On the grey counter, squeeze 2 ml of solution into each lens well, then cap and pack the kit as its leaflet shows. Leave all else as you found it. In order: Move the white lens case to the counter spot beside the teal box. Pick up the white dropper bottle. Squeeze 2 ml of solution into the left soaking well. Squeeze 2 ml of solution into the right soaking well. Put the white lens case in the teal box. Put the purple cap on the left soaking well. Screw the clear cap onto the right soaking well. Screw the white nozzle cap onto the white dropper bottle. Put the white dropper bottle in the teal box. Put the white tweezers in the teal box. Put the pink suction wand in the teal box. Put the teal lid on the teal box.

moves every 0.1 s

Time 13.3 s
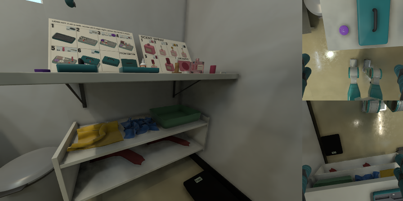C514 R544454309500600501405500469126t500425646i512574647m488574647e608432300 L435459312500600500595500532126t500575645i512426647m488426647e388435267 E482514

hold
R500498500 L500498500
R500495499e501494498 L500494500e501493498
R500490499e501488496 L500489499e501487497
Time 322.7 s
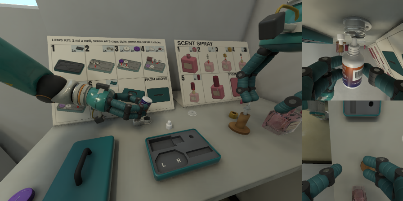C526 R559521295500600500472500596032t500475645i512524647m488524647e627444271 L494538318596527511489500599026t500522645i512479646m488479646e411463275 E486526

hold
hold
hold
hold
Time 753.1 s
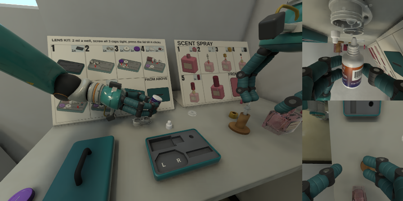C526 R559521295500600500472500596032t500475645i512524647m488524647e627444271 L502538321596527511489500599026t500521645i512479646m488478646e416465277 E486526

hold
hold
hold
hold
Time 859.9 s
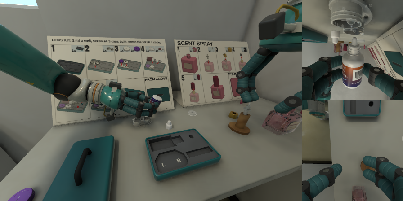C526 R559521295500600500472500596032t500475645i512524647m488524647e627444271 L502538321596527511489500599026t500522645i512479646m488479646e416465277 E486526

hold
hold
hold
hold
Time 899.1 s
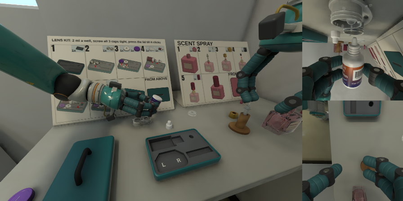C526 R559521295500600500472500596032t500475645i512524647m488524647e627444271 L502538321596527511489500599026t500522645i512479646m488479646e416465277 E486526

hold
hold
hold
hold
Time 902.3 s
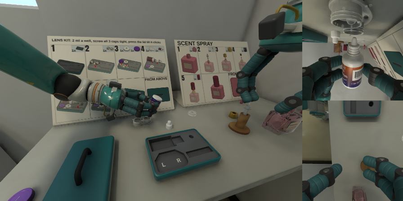C526 R559521295500600500472500596032t500475645i512524647m488524647e627444271 L502538321596527511489500599026t500522645i512479646m488479646e416465277 E486526

hold
hold
hold
hold
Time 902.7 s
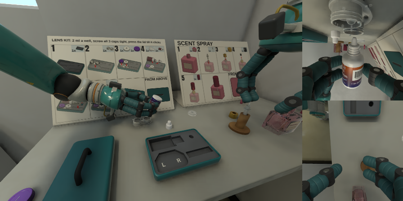C526 R559521295500600500472500596032t500475645i512524647m488524647e627444271 L502538321596527511489500599026t500522645i512479646m488479646e416465277 E486526

hold
hold
hold
hold
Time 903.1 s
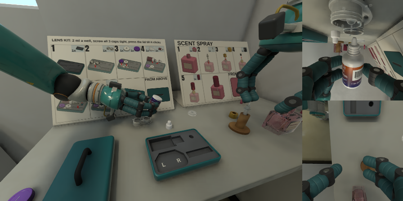C526 R559521295500600500472500596032t500475645i512524647m488524647e627444271 L502538321596527511489500599026t500522645i512479646m488479646e416465277 E486526

hold
hold
hold
hold
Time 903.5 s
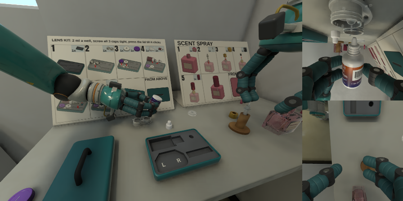C526 R559521295500600500472500596032t500475645i512524647m488524647e627444271 L502538321596527511489500599026t500522645i512479646m488479646e416465277 E486526

hold
hold
hold
hold
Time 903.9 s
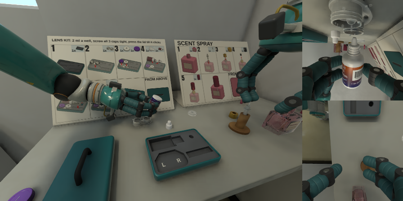C526 R559521295500600500472500596032t500475645i512524647m488524647e627444271 L502538321596527511489500599026t500522645i512479646m488479646e416465277 E486526

hold
hold
hold
hold
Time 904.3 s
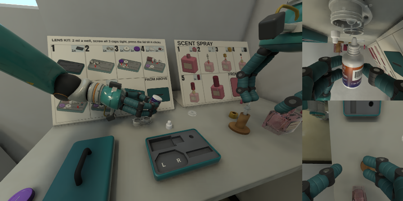C526 R559521295500600500472500596032t500475645i512524647m488524647e627444271 L502538321596527511489500599026t500522645i512479646m488479646e416465277 E486526

hold
hold
hold
hold
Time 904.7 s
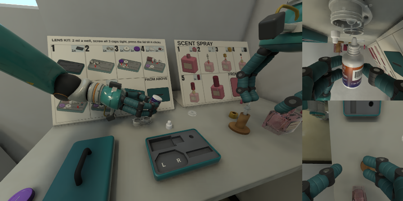C526 R559521295500600500472500596032t500475645i512524647m488524647e627444271 L502538321596527511489500599026t500522645i512479646m488479646e416465277 E486526

hold
hold
hold
hold
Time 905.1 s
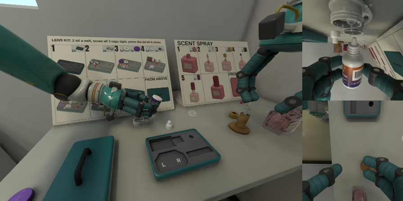C526 R559521295500600500472500596032t500475645i512524647m488524647e627444271 L502538321596527511489500599026t500522645i512479646m488479646e416465277 E486526

hold
hold
hold
hold
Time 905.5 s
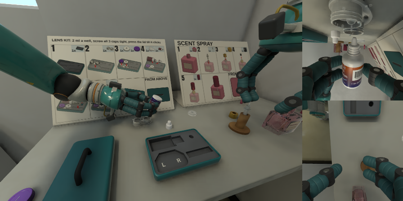C526 R559521295500600500472500596032t500475645i512524647m488524647e627444271 L502538321596527511489500599026t500522645i512479646m488479646e416465277 E486526

hold
hold
hold
hold
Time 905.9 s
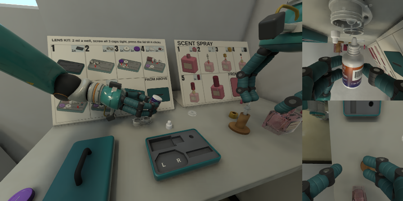C526 R559521295500600500472500596032t500475645i512524647m488524647e627444271 L502538321596527511489500599026t500522645i512479646m488479646e416465277 E486526

hold
hold
hold
hold
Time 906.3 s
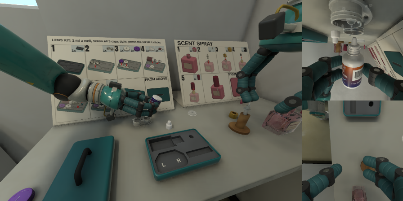C526 R559521295500600500472500596032t500475645i512524647m488524647e627444271 L502538321596527511489500599026t500522645i512479646m488479646e416465277 E486526

hold
hold
hold
hold
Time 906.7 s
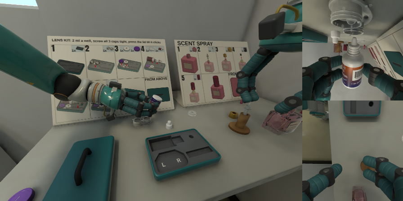C526 R559521295500600500472500596032t500475645i512524647m488524647e627444271 L502538321596527511489500599026t500522645i512479646m488479646e416465277 E486526

hold
hold
hold
hold
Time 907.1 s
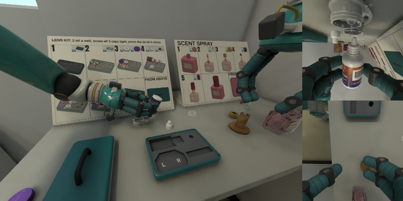C526 R559521295500600500472500596032t500475645i512524647m488524647e627444271 L502538321596527511489500599026t500522645i512479646m488479646e416465277 E486526

hold
hold
hold
hold
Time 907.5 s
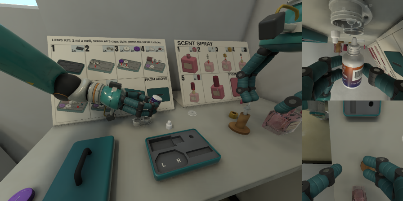C526 R559521295500600500472500596032t500475645i512524647m488524647e627444271 L502538321596527511489500599026t500522645i512479646m488479646e416465277 E486526

hold
hold
hold
hold
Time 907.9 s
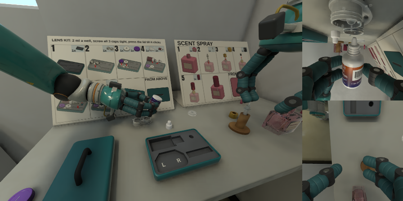C526 R559521295500600500472500596032t500475645i512524647m488524647e627444271 L502538321596527511489500599026t500522645i512479646m488479646e416465277 E486526

hold
hold
hold
hold
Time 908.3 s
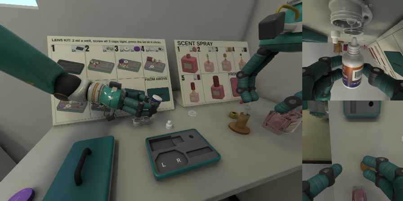C526 R559521295500600500472500596032t500475645i512524647m488524647e627444271 L502538321596527511489500599026t500522645i512479646m488479646e416465277 E486526

hold
hold
hold
hold
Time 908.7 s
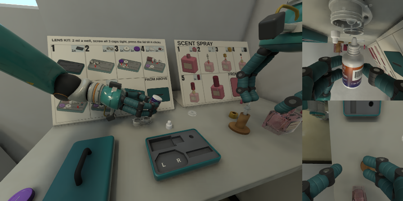C526 R559521295500600500472500596032t500475645i512524647m488524647e627444271 L502538321596527511489500599026t500522645i512479646m488479646e416465277 E486526

hold
hold
hold
hold
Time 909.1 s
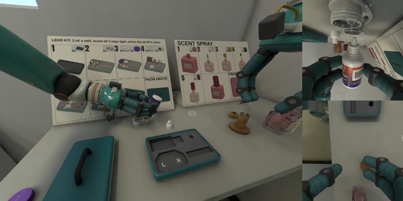C526 R559521295500600500472500596032t500475645i512524647m488524647e627444271 L502538321596527511489500599026t500522645i512479646m488479646e416465277 E486526

hold
hold
hold
hold
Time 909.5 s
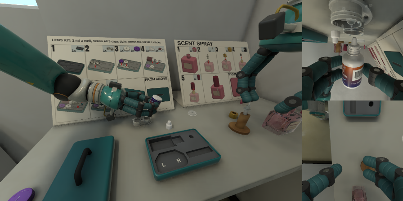C526 R559521295500600500472500596032t500475645i512524647m488524647e627444271 L502538321596527511489500599026t500522645i512479646m488479646e416465277 E486526

hold
hold
hold
hold
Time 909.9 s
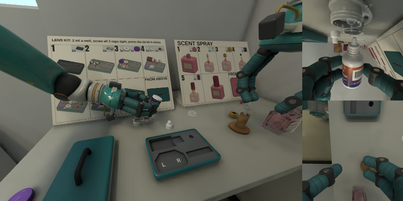C526 R559521295500600500472500596032t500475645i512524647m488524647e627444271 L502538321596527511489500599026t500522645i512479646m488479646e416465277 E486526

hold
hold
hold
hold
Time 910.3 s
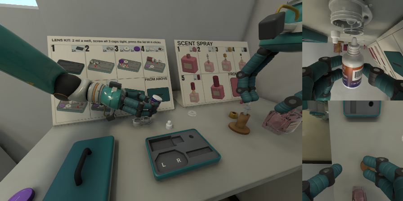C526 R559521295500600500472500596032t500475645i512524647m488524647e627444271 L502538321596527511489500599026t500522645i512479646m488479646e416465277 E486526

hold
hold
hold
hold
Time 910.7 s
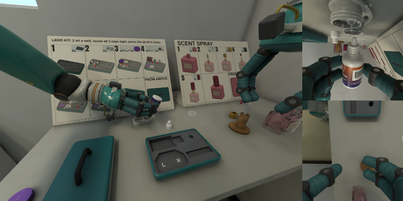C526 R559521295500600500472500596032t500475645i512524647m488524647e627444271 L502538321596527511489500599026t500522645i512479646m488479646e416465277 E486526

hold
hold
hold
hold
